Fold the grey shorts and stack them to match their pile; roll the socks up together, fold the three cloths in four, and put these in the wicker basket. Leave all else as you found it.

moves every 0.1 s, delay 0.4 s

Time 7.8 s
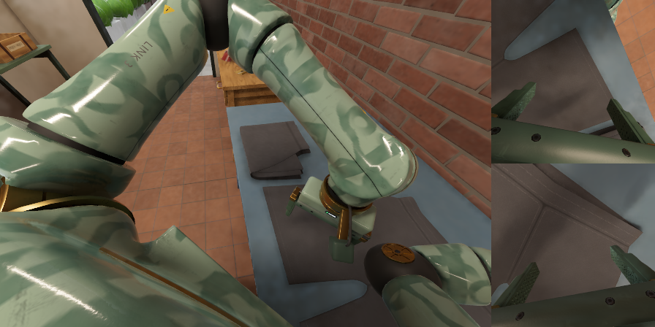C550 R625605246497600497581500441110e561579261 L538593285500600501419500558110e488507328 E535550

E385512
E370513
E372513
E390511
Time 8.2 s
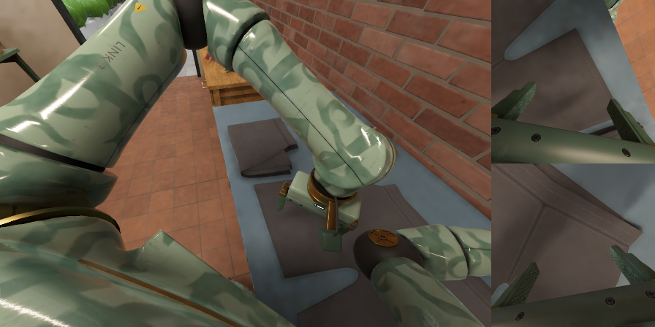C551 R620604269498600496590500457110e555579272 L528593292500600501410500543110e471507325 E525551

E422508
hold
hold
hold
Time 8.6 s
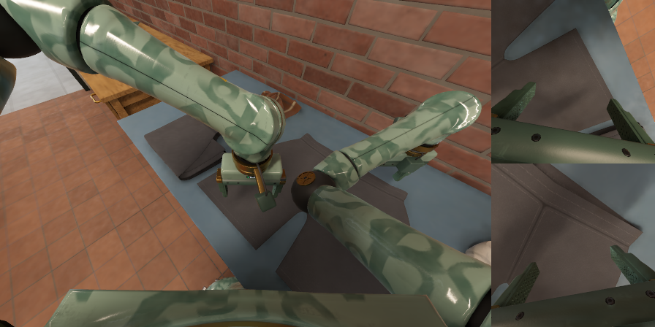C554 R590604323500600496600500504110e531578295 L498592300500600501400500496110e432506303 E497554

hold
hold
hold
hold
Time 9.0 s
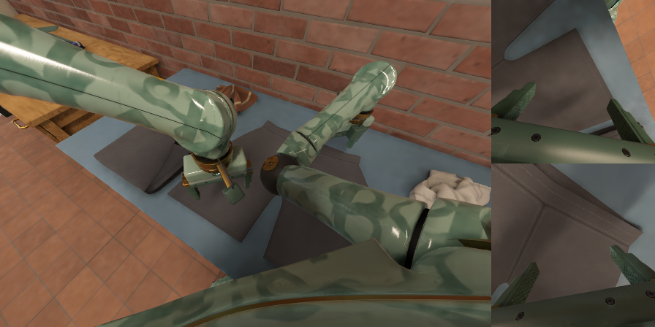C555 R571603340501600496597500524110e518578301 L485592299500600501403500476110e420506288 E485555

L496502502501507499496
L491504504502514498493
L488505505502517497500
L489505505502518497496
L490505506502517497500
L490504505502517498496
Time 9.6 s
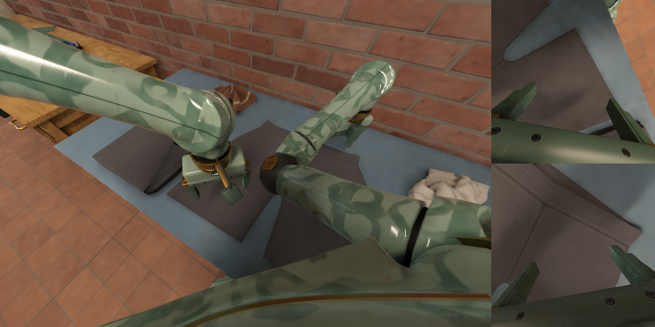C555 R570603340501600496597500524110e518578301 L484592299500600501402501479106e418507288 E485555

L489504505502517498500
L489505505502517497497
L490505504502517497500
L490505505502517497496
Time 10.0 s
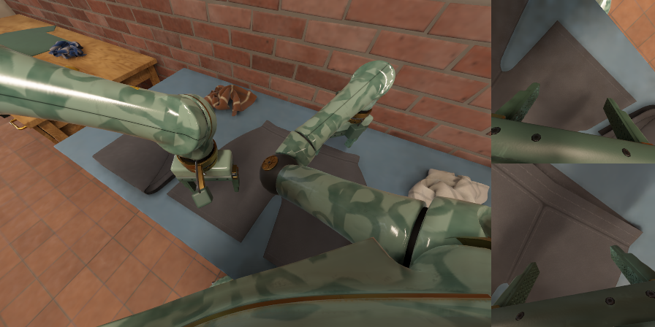C555 R570603340501600496597500524110e518578301 L479595302506600503400506508095e408514287 E485555

L490504505502517498500
L489505505503517498496
L489505505503517497500
L490504504502517497497
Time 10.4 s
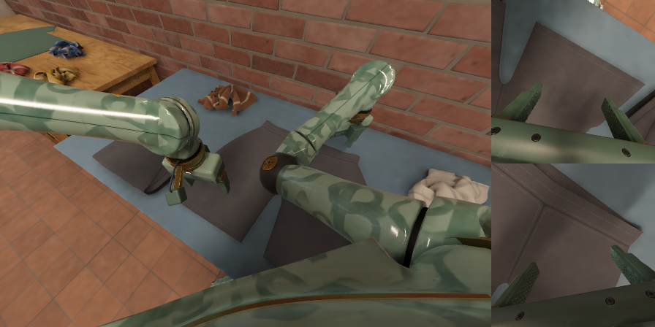C555 R570603340501600496597500524110e518578301 L474597304511599504406509534088e400521284 E485555

L490504504502517497500
L490505504502517498496
L489505505502517498500
L489505505502516497496
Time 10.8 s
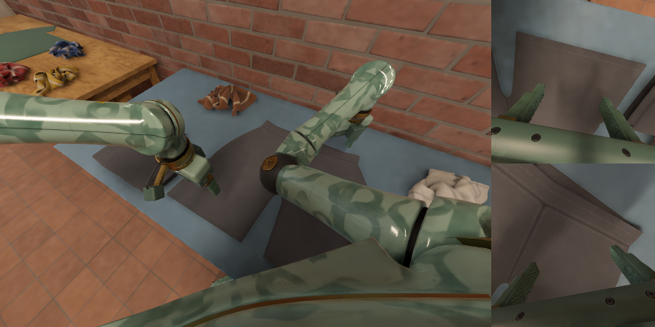C555 R570603340501600496597500524110e518578301 L469599307516599504419511557081e394527281 E485555

L489505504502517497500
L490504504502517497497
L490504504502517498500
L490504505502517498496
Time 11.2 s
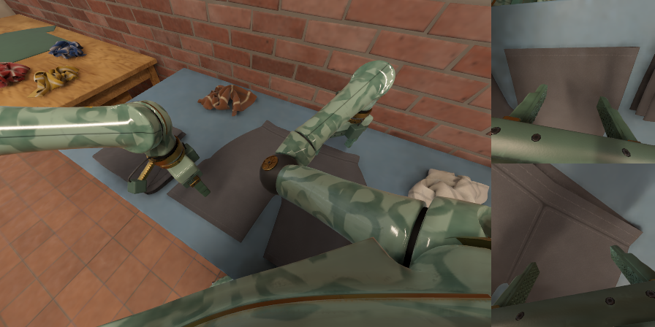C555 R570603340501600496597500524110e518578301 L465601309519598502434511574077e390531279 E485555

L489505505502517497500
L489505504502517497496
L489504504503517497500
L489504504503517498497
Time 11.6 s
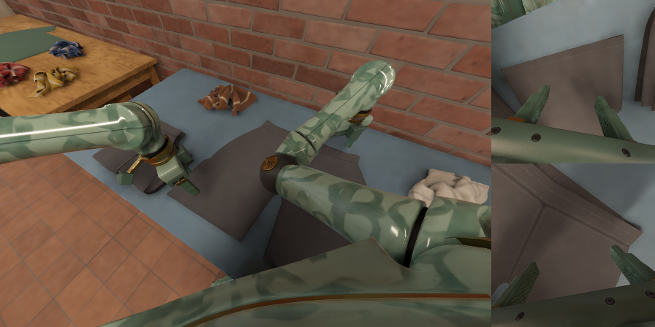C555 R570603340501600496597500524110e518578301 L461603311524597499456511589070e386536275 E485555

L489505504502517498500
L490505504502517497496
L489505504502517497500
L489504504502517497496
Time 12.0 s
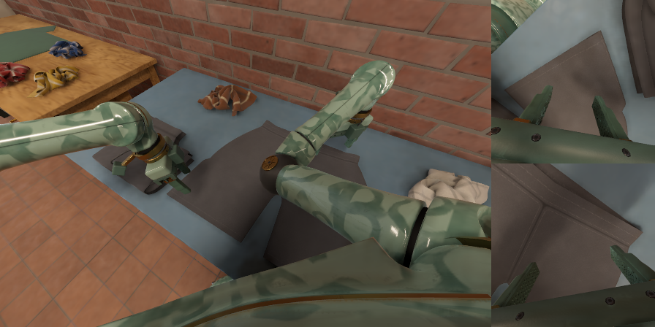C555 R570603340501600496597500524110e518578301 L456605313527596496480510598062e383541272 E485555

L489504504502517498500
L489505504503517498497
L489505504503517497500
L489505504502517497496
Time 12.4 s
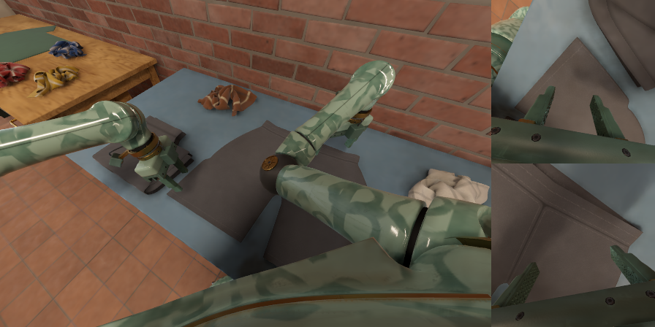C555 R570603340501600496597500524110e518578301 L451607315529595491506507600055e382544271 E485555

L489504504502517498500
L490504504502516498500
L493503502501510498500
hold
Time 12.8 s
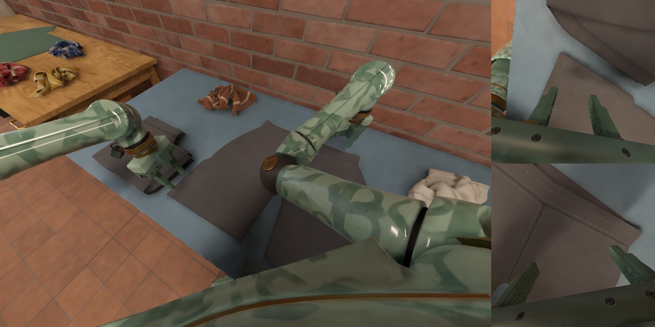C555 R570603340501600496597500524110e518578301 L446609317530594487532503595048e382547270 E485555

hold
hold
hold
hold
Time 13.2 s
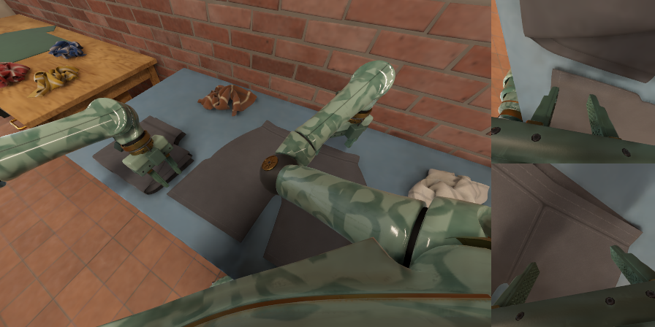C555 R570603340501600496597500524110e518578301 L442611318530594482552500586044e383550270 E485555

R501499500
R503498500500498498500
R505497501499496496500
R508496503499494494500
R511495504499493491500e504503500
R514493506498491489500e504503500
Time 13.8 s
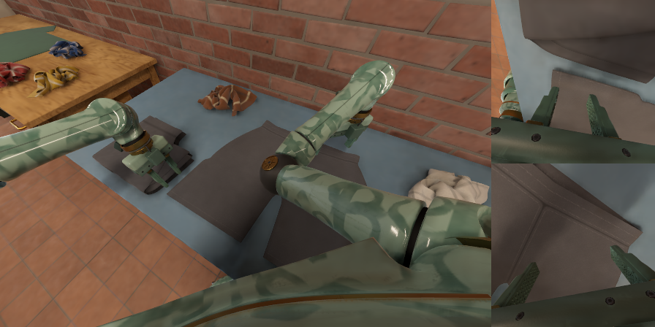C555 R570603340501600496597500524110e518578301 L442611318530594482552500586044e383550270 E485555

R516491509498489487500e506505500
R519488512498487484500e508508500
R521485515498485481500e509509499
R521482519498483479500e510509498
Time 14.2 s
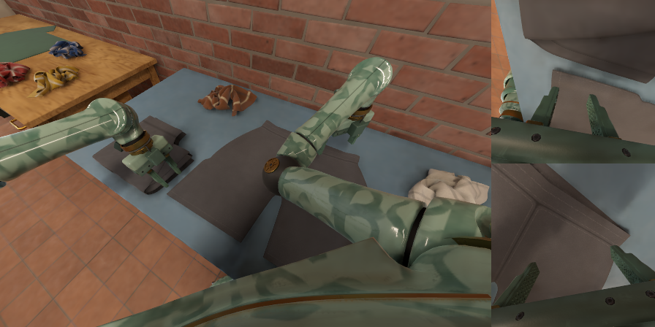C555 R574602341510599494594492532110e520580301 L442611318530594482552500586044e383550270 E485555

R520479524499482477500e512510498
R518476530500480474500e513511497
R514472537501478472500e513512496
R507469543501476470500e514512496
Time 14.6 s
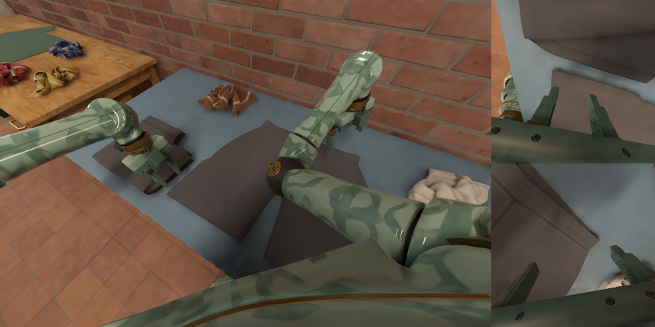C555 R583596348538592496579470553110e524583301 L442611318530594482552500586044e383550270 E485555

R497467549502474468500e516513495
R485468554504472468500e517514494
R471471557505469468500e517515493
R454477559505466468500e518515492
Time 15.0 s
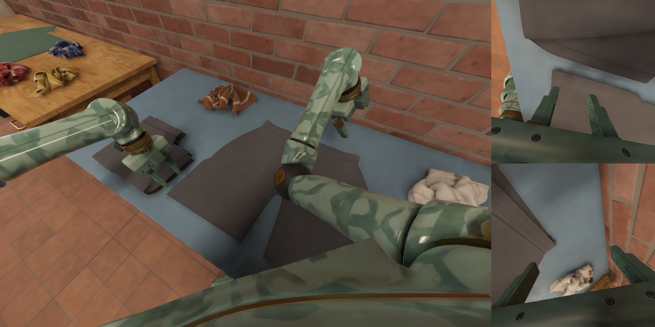C555 R589587359566575508549449570110e528586300 L442611318530594482552500586044e383550270 E485555

R437487556505463470500e519515490
R421499551504459471500e521515489
R408515541503457473500
R398530528502455476500
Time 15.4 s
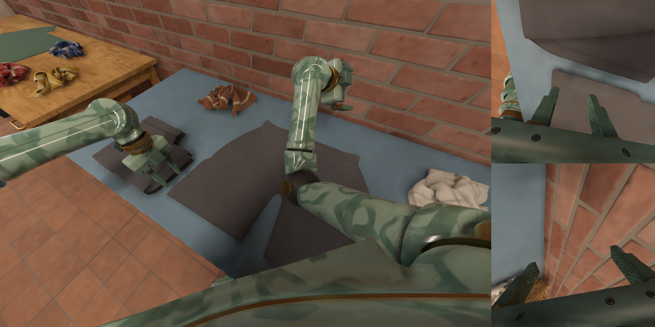C555 R582572386583531547481437575110e537593297 L442611318530594482552500586044e383550270 E485555

R392539515500454475500
R393532503501455468500
R399513496507457458500
R408493493516461446500e523485523
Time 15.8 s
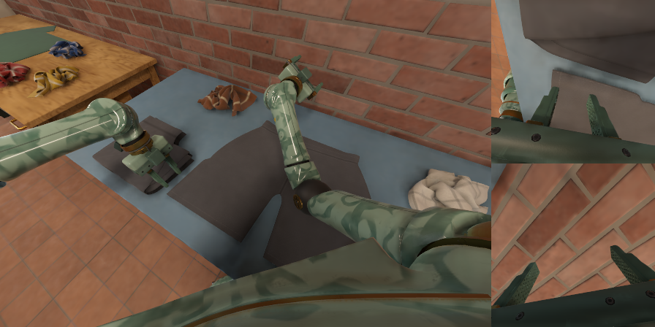C555 R552572405555502584427452549110e543597294 L442611318530594482552500586044e383550270 E485555

R421480490526466437500e521476531
R435480487535469433500e522469535
R451489484540470433500e523465534
R468502482541472437500e522464530
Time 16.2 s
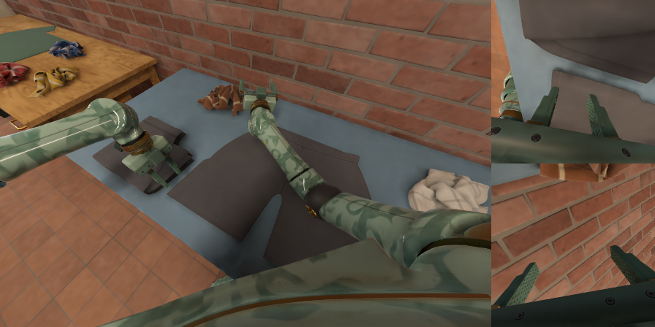C555 R507584409490489599401498489110e551599294 L442611318530594482552500586044e383550270 E485555

R482511481539472444500e519464526
R492517480535471450500e515466522
R501522480529472455500e511470518
R510525482524473459500e508472514
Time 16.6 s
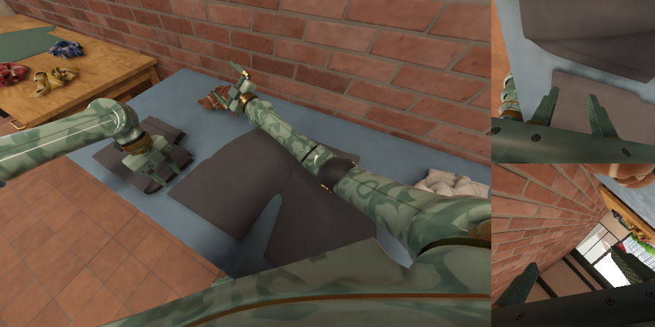C555 R478578405434488574456586475110e560587307 L442611318530594482552500586044e383550270 E485555

R518526484520474462500e507473512
R527526487517476464500
R534524491514478466500
R540521495512480467500
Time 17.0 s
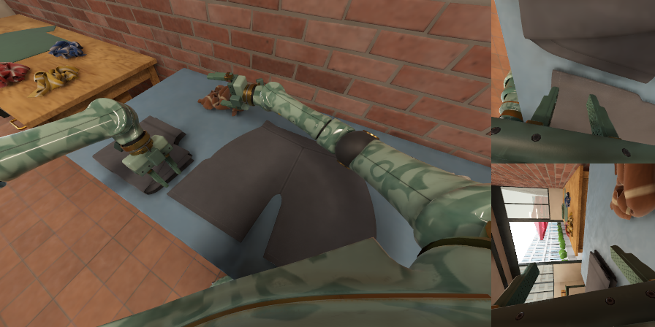C555 R474587396412525540537589527110e567571317 L442611318530594482552500586044e383550270 E485555

R543516498510482469500
R545512501508484472500
R545508503506486474500
R542505503505488477500
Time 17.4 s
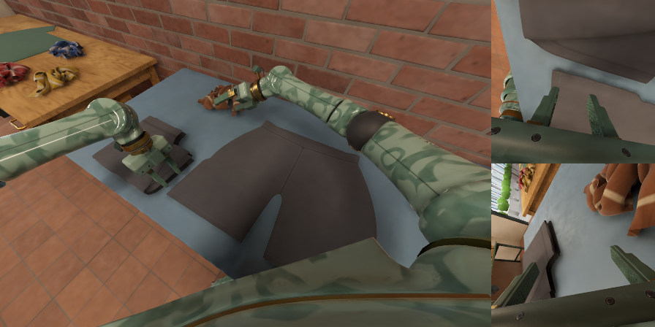C555 R486599391425563521561552560110e570561321 L442611318530594482552500586044e383550270 E485555

R538501503504490480500
R535499503503492483500
R530498503502494485500
R523497502501495489500
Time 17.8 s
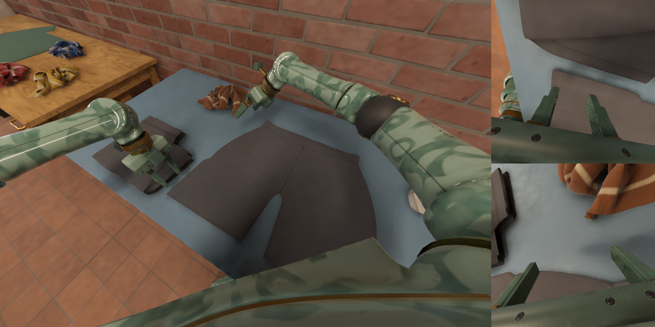C555 R505604391452586515560520577110e572555322 L442611318530594482552500586044e383550270 E485555

R516497501501496492500
R509498500501498495500
R504499500
hold
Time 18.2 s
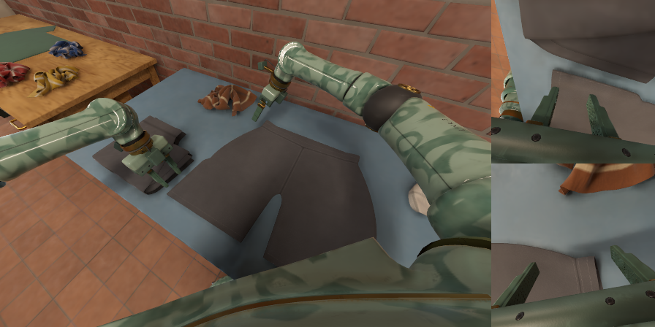C555 R518605392470595514555505584110e573551323 L442611318530594482552500586044e383550270 E485555

hold
hold
hold
hold
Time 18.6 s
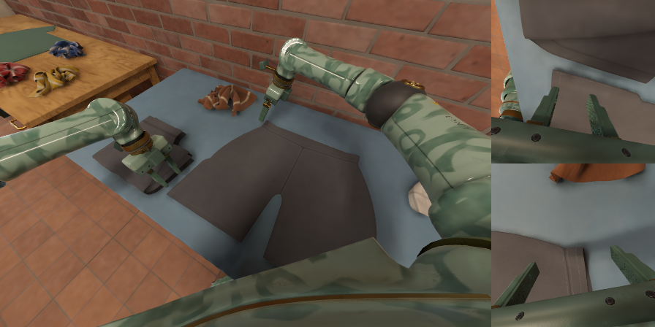C555 R523604392478597514552500586110e574550323 L442611318530594482552500586044e383550270 E485555

R500499499
hold
R500499499
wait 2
R497509497500500500477 L503502497
R494519495500500500460 L506506495
R493522494500500500475 L507508495
R494520495500500500472 L505508496
R496518497 L504508496
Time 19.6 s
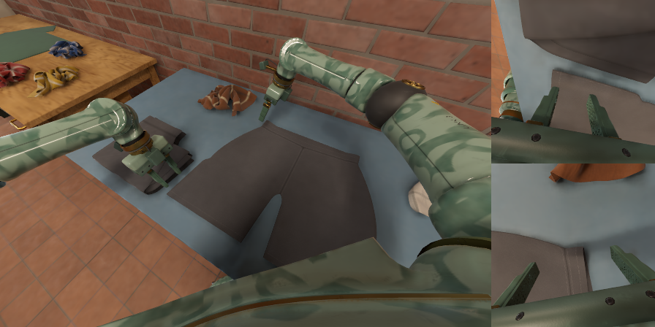C555 R523604392478597514552500586110e574550323 L442611318530594482552500586044e383550270 E485555

R498515498 L503508497
R499513498 L501508499
R499511499 L500509499
R500509499 L500509499
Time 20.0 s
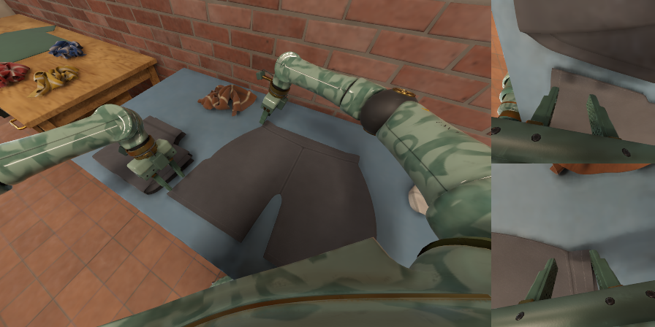C555 R520612390478597513552500586042e572554322 L444614317530594482552500586044e383552270 E485555

R500507499 L500509500
R500504500
hold
hold
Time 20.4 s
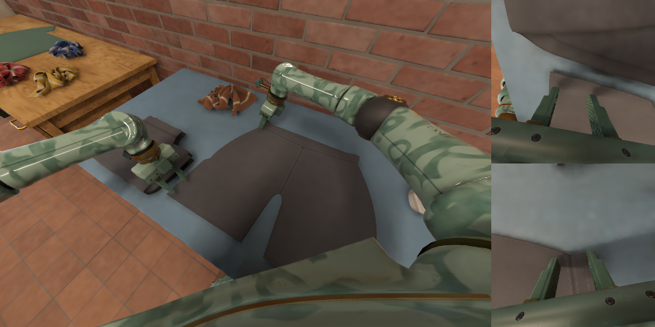C555 R519619390478597513552500586042e571557322 L445618316530594482552500586044e384554270 E485555

L500500499
hold
R500501499 L500501499
R500502499 L500502500
